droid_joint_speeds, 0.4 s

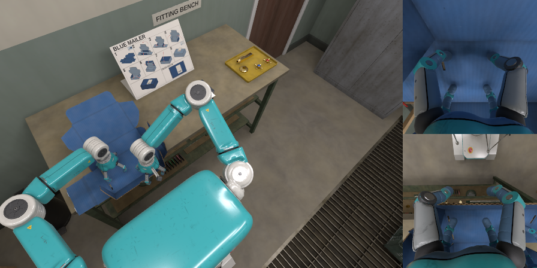R joints 111 39 -94 120 103 -67 54, 332 -58 885, 0 0 -100, 71 70 0, 80, tips 0 -47 123, 47 0 123, 0 47 123, -47 0 123. L joints 93 35 -82 92 -85 81 29, 465 72 855, 0 0 -100, 71 -71 0, 84, tips 0 49 123, 49 0 123, 0 -49 123, -49 0 123. Torso joints 355. Base. Camera -70 19 1820, 39 -35 -85, -63 -78 3

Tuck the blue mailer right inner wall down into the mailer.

[-0.12, -0.04, -0.05, -0.30, -0.03, -0.02, -0.24, 0.36, 0.000, 0.000, 0.000, 0.000, 0.000, 0.000, 0.000, 0.000, 0.000, 0.000, 0.000, 0.000, 0.00, 0.00, 0.00, 0.00, 0.00, 0.00, 0.00, 0.45, 0.000, 0.000, 0.000, 0.000, 0.000, 0.000, 0.000, 0.000, 0.000, 0.000, 0.000, 0.000, 0.000, 0.000, 0.000, 0.000]
